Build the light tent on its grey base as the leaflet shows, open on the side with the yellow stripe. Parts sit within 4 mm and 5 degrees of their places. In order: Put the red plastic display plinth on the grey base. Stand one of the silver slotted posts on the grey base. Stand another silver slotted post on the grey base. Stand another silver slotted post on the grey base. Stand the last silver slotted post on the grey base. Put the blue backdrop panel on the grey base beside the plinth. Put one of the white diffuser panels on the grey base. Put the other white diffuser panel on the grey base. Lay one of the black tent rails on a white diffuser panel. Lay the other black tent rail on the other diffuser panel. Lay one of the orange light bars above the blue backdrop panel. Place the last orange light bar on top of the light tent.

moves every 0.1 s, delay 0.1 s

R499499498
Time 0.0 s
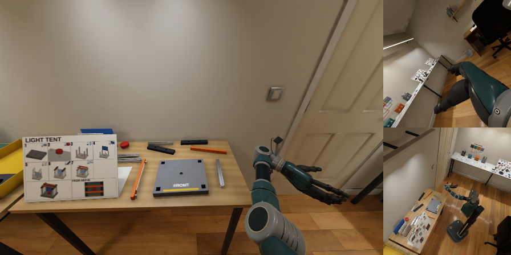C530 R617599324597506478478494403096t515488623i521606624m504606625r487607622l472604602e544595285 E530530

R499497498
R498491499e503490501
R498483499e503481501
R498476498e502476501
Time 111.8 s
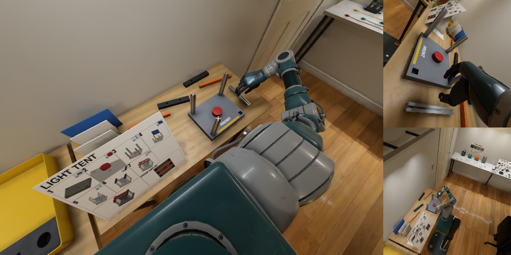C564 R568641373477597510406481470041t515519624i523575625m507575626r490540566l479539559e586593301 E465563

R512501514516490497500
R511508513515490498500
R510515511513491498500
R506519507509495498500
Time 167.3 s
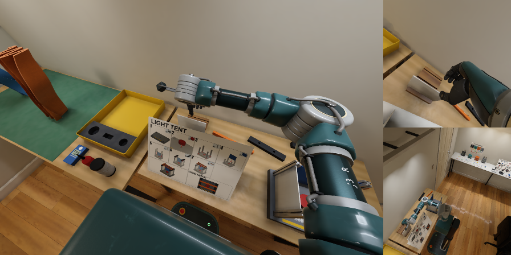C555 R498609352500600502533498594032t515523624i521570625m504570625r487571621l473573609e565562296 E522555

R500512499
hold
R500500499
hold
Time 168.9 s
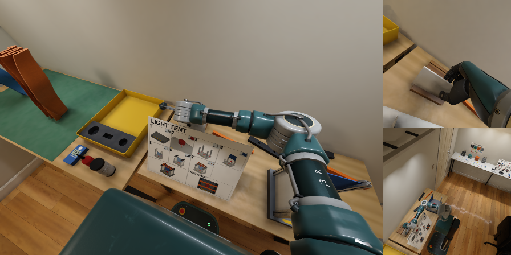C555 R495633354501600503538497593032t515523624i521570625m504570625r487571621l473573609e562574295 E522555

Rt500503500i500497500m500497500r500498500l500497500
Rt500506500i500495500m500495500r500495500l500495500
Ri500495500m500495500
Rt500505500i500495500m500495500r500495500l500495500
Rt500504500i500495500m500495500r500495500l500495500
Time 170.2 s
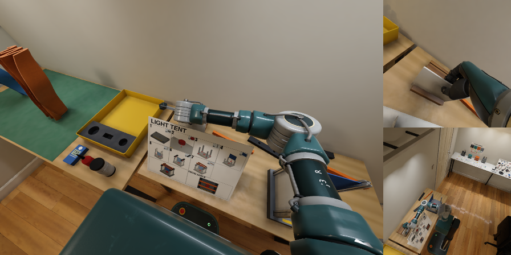C555 R495633354501600504538496593002t515537625i521554626m504553626r487555622l473557609e562574295 E522555

Rt501512495i499495497m500496497
Rt502518493i499493496m500494497r501497499l500497500
Rt502519493m500496498r501496498
Ri500493497m501495498l501498499
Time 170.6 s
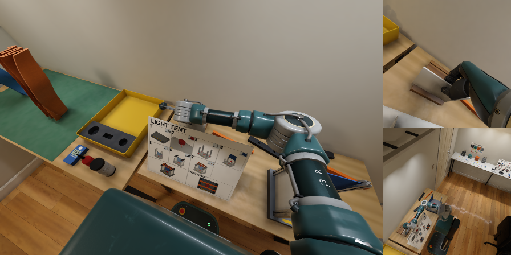C555 R495633354501600503537497593000t515537625i521552625m504552625r487551622l472551610e562574295 E522555

Rt502519493r501497499
hold
R499498500m500496498l501499500
R499491500
R499481500
R500471499
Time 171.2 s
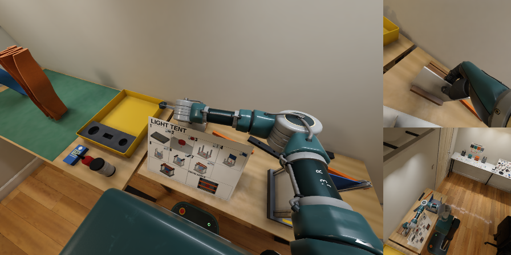C555 R495632354501600503537497593000t515537625i522551625m504551625r488551622l472551610e562573295 E522555

R500466499
R498473499499500499500e500484503
R497486500497500500500e497489503
hold
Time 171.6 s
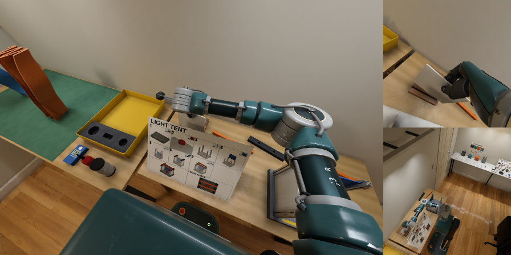C555 R495620354501600503537497593000t516539624i522553625m504552625r488550622l473550609e563567296 E522555

R499499500499500500500
R499499499
hold
hold
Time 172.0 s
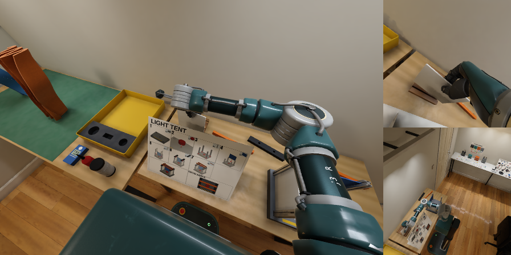C555 R495619354501600501537499593000t516539624i522553625m504552625r488550622l473550609e562566296 E522555

B500495500
B500485500
B501474500
B501464500
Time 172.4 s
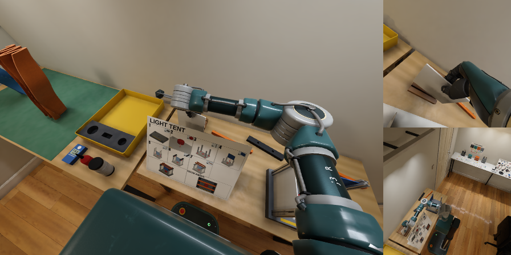C555 R495620354501600501537499593000t516539624i522553625m504552625r488550622l473550609e562566296 E522555

B501456500
B501450500
B501446500
B501444500
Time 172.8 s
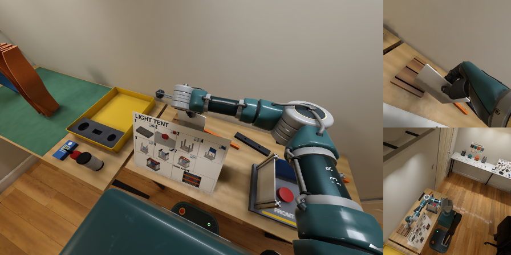C555 R495619354501600501537499593000t516539624i522553625m504552625r488550622l473550609e560566297 E522555

B501443500
B502445500
Rt500517493r500497498l500499499 B502449500
B501456500
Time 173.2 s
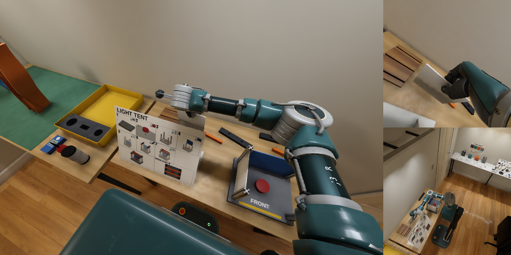C555 R495619354501600501537499593000t516539624i522553625m504552625r488550622l473550609e562566297 E522555

B500464500
Rr500499499l499501500 B500473500
B501482500
hold
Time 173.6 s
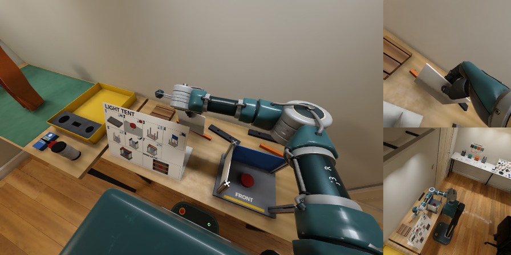C555 R494619354501600501537499593000t516539624i522553625m504551625r487549621l473549608e561566297 E522555

hold
hold
hold
hold
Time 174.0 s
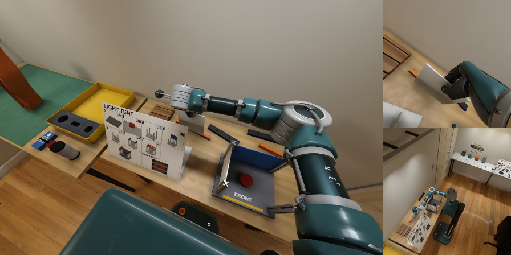C555 R495620354501600501537499593000t516539624i522553625m504551625r487549621l472550609e562566296 E522555

hold
hold
hold
hold
E493501
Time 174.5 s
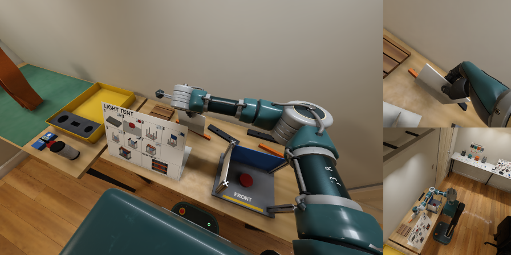C555 R495619354501600501537499593000t516539624i522553625m504551625r487549621l472550609e562566296 E522555

E471504
E439508
E404512
E376516
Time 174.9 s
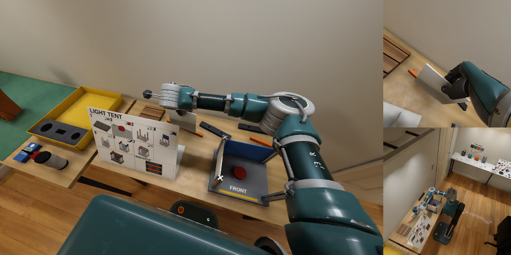C556 R478619353501600501524499597000t516539624i522553625m504551625r487549621l472550609e552566306 E514556

E360518
E357518
E369517
Rt499517494i498490497 E393514
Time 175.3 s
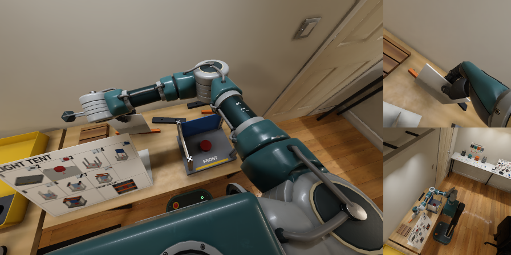C560 R415618326500600501467499594000t516539624i522553625m504551625r487549621l472550609e503564326 E481560

E428509
hold
hold
hold
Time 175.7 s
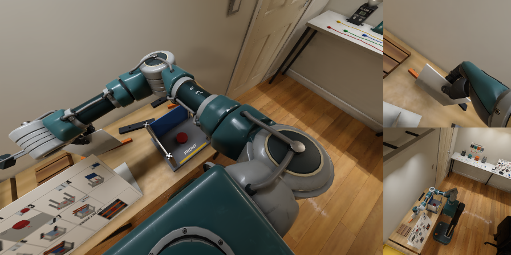C563 R391617298500600501441499580000t515539624i520554626m504551625r487549621l472550609e475564325 E464562

hold
hold
hold
R502498500t499517493i500490496m500497499r501500500
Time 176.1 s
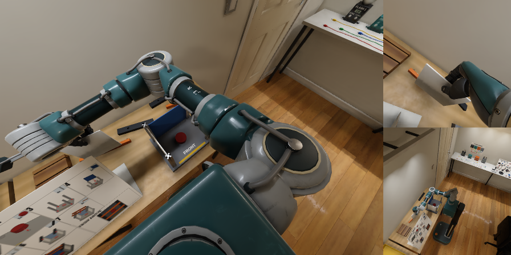C563 R390617296500600501439499579000t515539624i520554626m504551625r487549621l472550609e473564325 E463562

R507493503500496500500
R515485506500492500500
R524476512500488500500
R531469515500485500500
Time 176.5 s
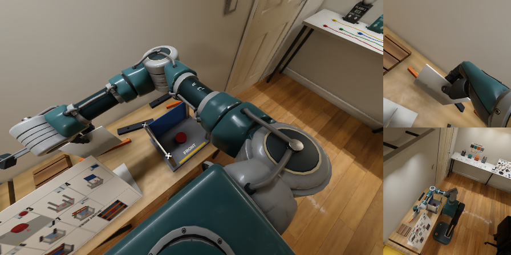C563 R394613298499600501433499574000t515539624i521553626m504552626r488550621l472550609e477562328 E463562

R535466518499482500500e548479529
R537465518499481499500
R538465518499480499500
R538466517500480500500
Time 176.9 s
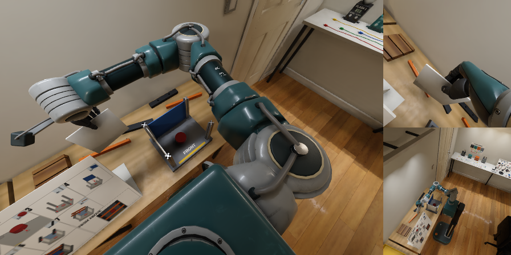C563 R409599306500600501416499555000t515539624i521553626m504552626r488551621l472550609e496554339 E463562

R539469516500480500500
R540471515499481499500e559487509
R542474514499481499500
R543476513499480500500
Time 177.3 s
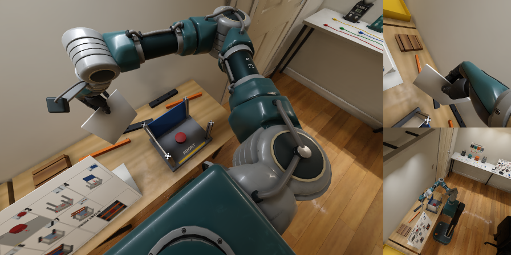C563 R425586313499600500404499529000t515539624i521553626m504552626r488551621l472550609e520548344 E463562

R544479512499480500500
R544481512498481500500
R545483511498481500500
R546485511499480500500e549500486
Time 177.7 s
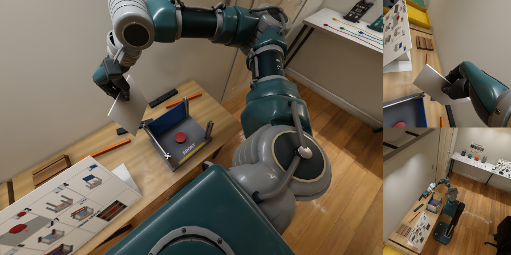C563 R442578318499600499400499504000t515539624i521553626m504552626r488551621l472550609e543547343 E463562

R547487511499480500500
R547488511498480500500
R547492511498480499500
R547493511499481500500
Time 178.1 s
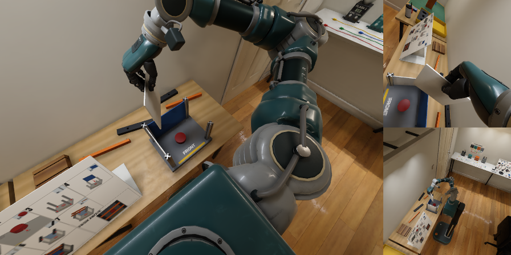C563 R464573323498600498404498472000t515539624i521553626m504552626r488551621l472550609e563549336 E463562

R547496511499481500500
R548498511499480500500
R548500511499480499500m501496498r499500500
R548502511499481499500
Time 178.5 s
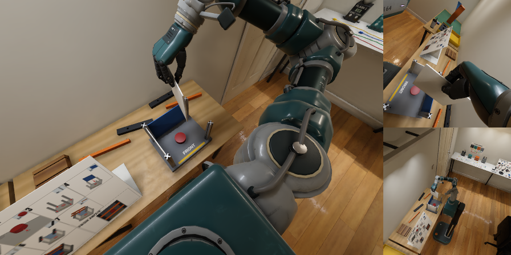C563 R484571328498600497416497447000t515539624i521553626m504552626r488551621l472550609e576550328 E463562

R543509510499482499500
R536516508499485499500
R521521504499491499500
R508521501
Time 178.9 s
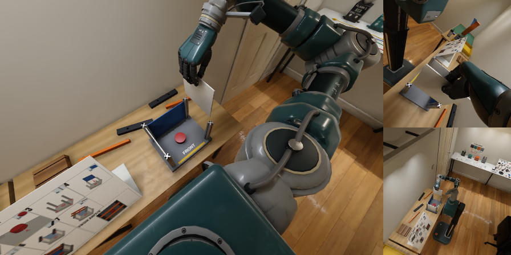C563 R501576332499600496430496429000t515539624i521553626m505552626r487551621l472550609e585551321 E463562

R500514499
hold
hold
hold
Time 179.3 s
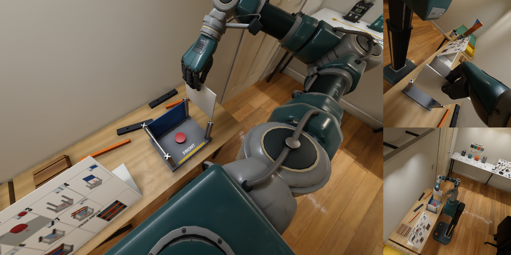C563 R502581332499600495431496428000t515539624i521553626m505552626r487551621l472550609e586551319 E463562

R500499498
hold
R499499497
hold
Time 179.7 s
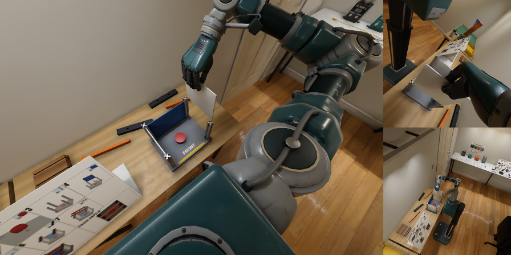C563 R502581332499600495431496428000t515539624i521553626m505552626r487551621l472550609e586551319 E463562

hold
hold
R501499497500500503500
R502498496501500506500
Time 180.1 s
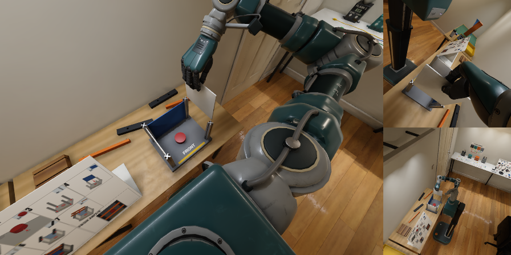C563 R501581332499600495431496428000t515539624i521553626m505552626r487551621l472550609e586551319 E463562

R503498496501500507500
R503499496501500506500
R502503497
R500506498
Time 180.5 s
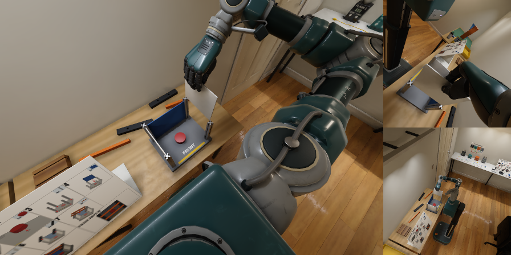C563 R502581331490599497432491428000t515539624i521553626m505552626r487551621l472550609e590550315 E463562

R499507498500500501500
R500506498
R501503497
R501501497500500499500
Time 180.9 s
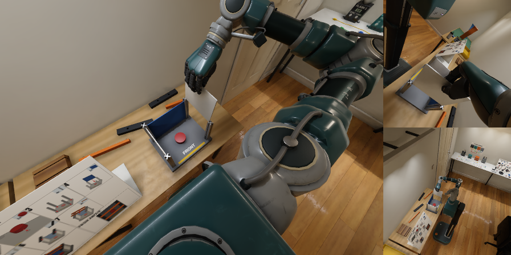C563 R502584331489599497432490428000t515539624i521553626m505552626r487551621l472550609e591550314 E463562

R500502498499500498500
R498504501498500498500
R496505503497500498500
R495506504496500497500
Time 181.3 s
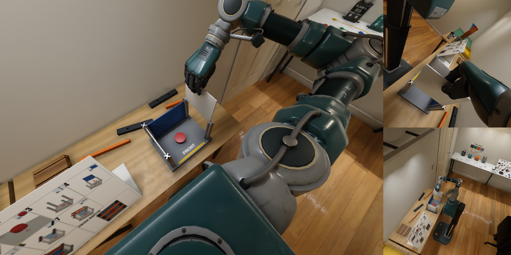C563 R502585331491599494431490428000t515539624i521553626m505552626r487551621l472550609e590550315 E463562

R496504502
R498501500
hold
hold
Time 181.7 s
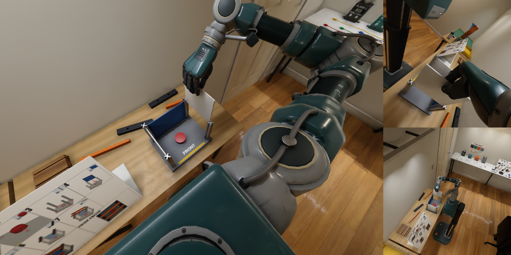C563 R501587332494599491431489428000t515539624i521553626m505552626r487551621l472550609e588551317 E463562

R500509499
R499520499
R499529499500500499500
R499532498
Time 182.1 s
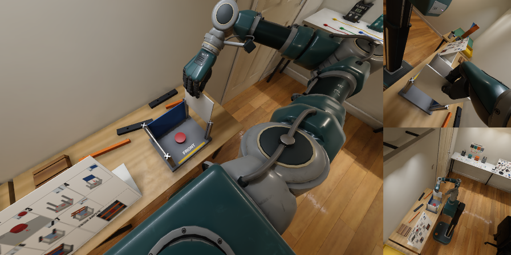C563 R501593333494599491431489428000t515539624i521553626m505552626r487551621l472550609e588552317 E463562

R500534498
R500535498
R500536499
R500537499
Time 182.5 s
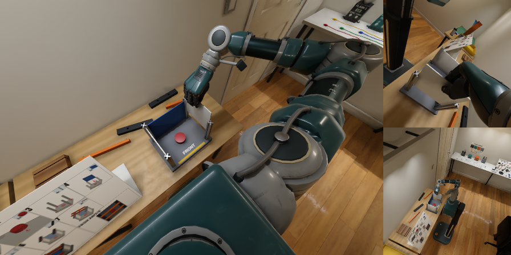C563 R501608333494599491431490428000t515539624i521553626m505552626r487551621l472550609e588553317 E463562

R499535499
R499533498t500516493r501499500
R500526498500500500500
R500518498
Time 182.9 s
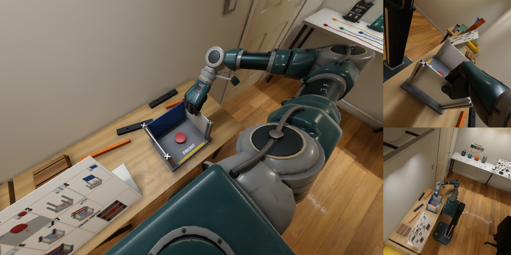C563 R501621333494599491431490428000t515539624i521553626m505552626r487551622l472550609e586556319 E463562

R500509499
hold
hold
R500500499t500512496i500492497m500497499
R500499499t500504499i500497499m500499500
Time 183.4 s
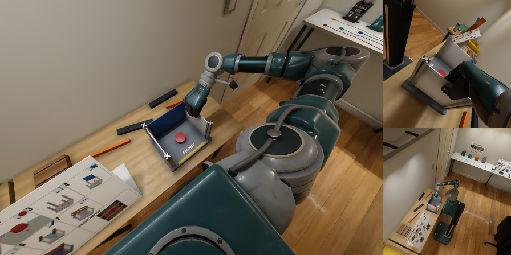C563 R501626333494599491431490428000t516538624i521553626m505552626r488551622l472550609e586557320 E463562

Rt500499500i500501500m500501500r500501500l500501500
Rt500499500r500502500l500502500
Rt500499500i500502500m500502500r500503500l500503500
Rt500498500i500502500m500503500r500503500l500503500
Rt499494500i499507500m500507500r500507500l500506500
Rt499489500i500512500m500513500r500511500l499515500
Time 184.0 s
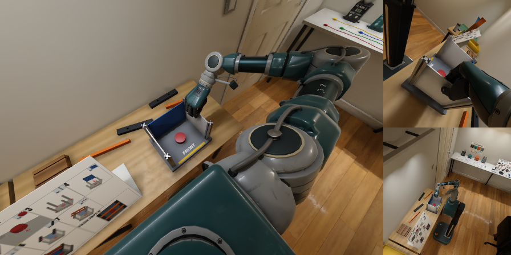C563 R501626333494599491431490428004t516536624i521556626m505554626r488553622l473553609e586557319 E463562

Rt500487500i500513500m500514500r500516500l499515501
Rt500492500
Rt500497500l501507500
Rm499502500
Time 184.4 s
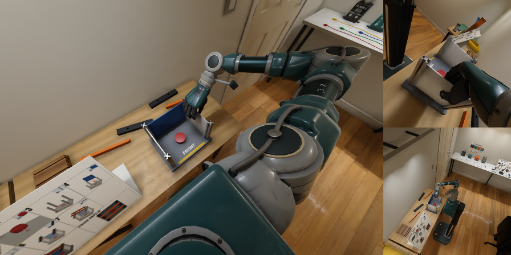C563 R501626333494599491431490428030t515524624i521569626m505569626r488569622l472568609e586557319 E463562

hold
Rl500501500
hold
hold
R500492498
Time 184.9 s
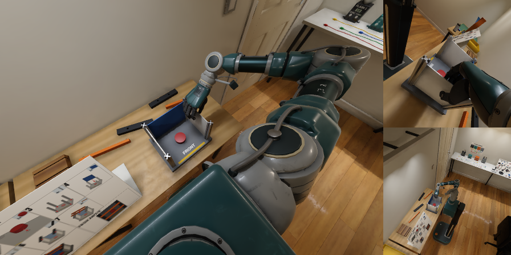C563 R501626333494599491431490428032t515523624i521570626m504571626r488571622l473573609e586557319 E463562

R500482498
R499472499
R499466498
R499467498
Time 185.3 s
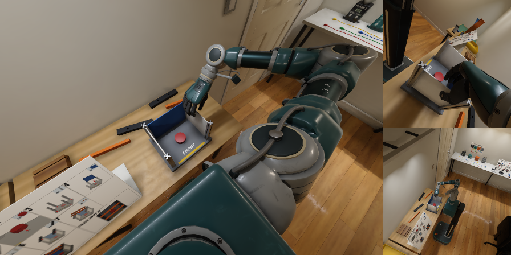C563 R501617333494599491431490428032t515523624i521570626m504571626r488571622l473573609e587556318 E463562

R500475498
R500485499
hold
hold
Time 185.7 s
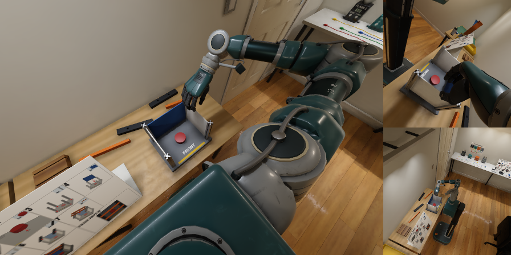C563 R501609333494599491431490428032t515523624i521570626m504571626r488571622l473573609e588554318 E463562

hold
Rt500499500i500501500
Rt500494501i501508501m500504500r500497499
Rt500482502i502521502m501515502r500483489l502490497
Rt500471500i502526500m502526501r502469469l505475485
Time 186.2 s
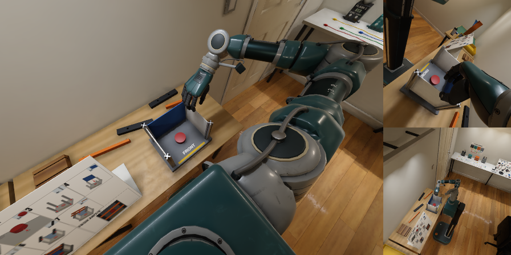C563 R501608333494599491431490428039t515520625i521575627m504573626r488569621l473572609e588554317 E463562

Rt500472497i502523497m502529499r502475455l506467464
Rt500481497i501516497m502521498r502489462l504479456
Rr500499478l501493469
Rr500500491l500500489
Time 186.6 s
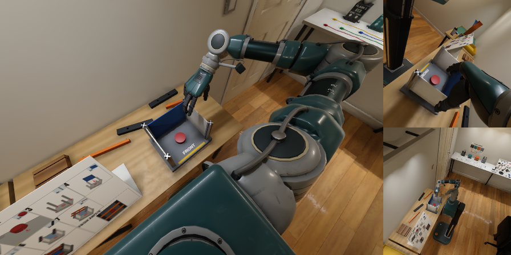C563 R501608333494599491431490428096t515489623i523604625m506605626r490540573l479538567e588554317 E463562

Rr500500495l500500498
Rr500500498l501500498
Rr500500499
hold
Rl500500499
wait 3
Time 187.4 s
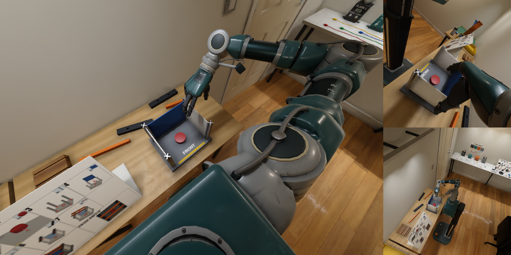C563 R501608333494599491431490428096t515487623i524606624m506606625r490540566l479539560e588554317 E463562

R492494503500503499500
R484487508499507498500
R475480515499512497500
R469475520499516496500
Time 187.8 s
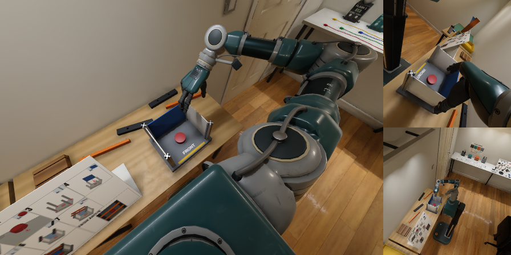C563 R497605335496599490426490433096t515487623i523606624m507606625r490540566l479539560e586555320 E463562

R465472522498518495500
R463471522498519495500
R464473521499519495500
R466476518500519495500
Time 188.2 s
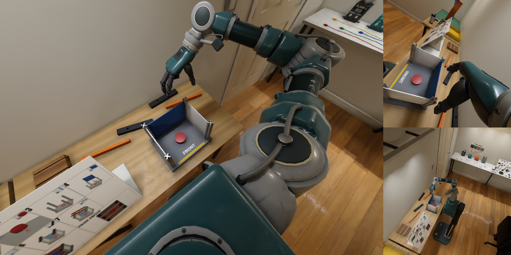C563 R484595344499599488413494452096t515487623i523606624m507606625r490540566l479539560e576557328 E463562

R468480515501519495500e478494514
R470484512502519495500e479494512
R472488508504519496500e481495510
R475493504505519496500e486496507
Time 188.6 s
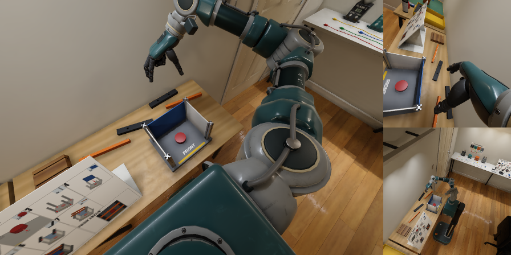C563 R470586352504599488402502481096t515487623i523606624m507606625r490540566l479539560e565556334 E463562

R478497501506519496500e487496506
R480500498506518497500e489494505
R482505498507518497500e490498504
R484510498507518497500e490499504
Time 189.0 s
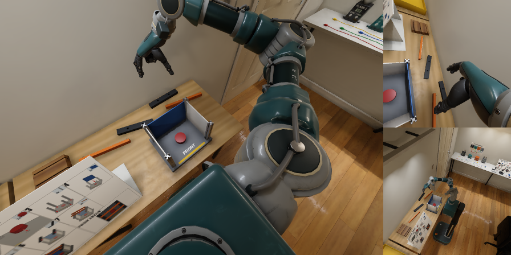C563 R461585353507600494401507508096t515487623i523606624m507606625r490540566l479539560e560553337 E463562

R485516500507519497500
R487520503507519498500
R488524506507519498500
R490528508507518499500
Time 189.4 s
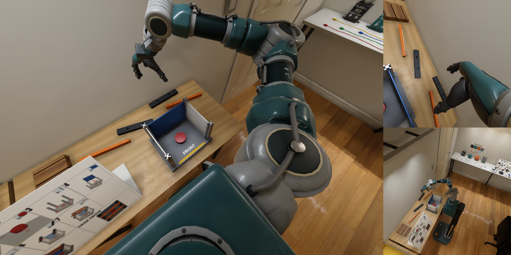C563 R455591355510599501406509533096t515487623i523606624m507606625r490540566l479539560e555554339 E463562

R491533511507518500500
R493537514506519500500
R494540517506519500500
R495542518506519501500
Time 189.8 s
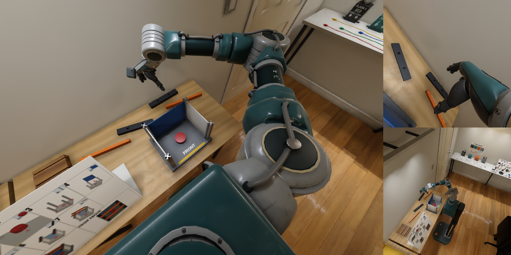C563 R451607361512599507420506560096t515487623i523606624m507606625r490540566l479539560e549559341 E463562

R495544519507519501500e484518501
R496546520507519501500
R496546520507519501500
R496547520506518501500
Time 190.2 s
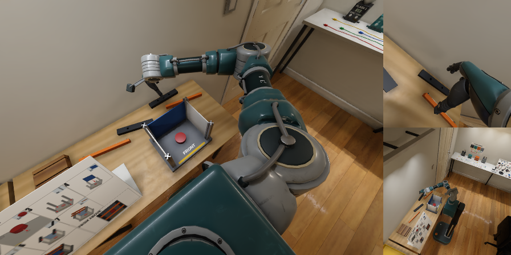C563 R450625370514598512440498580096t515487623i523606624m507606625r490540566l479539560e542567341 E463562

R497546517505515501500
R498543513504512501500
R499535506503507501500e487516496
R500526501
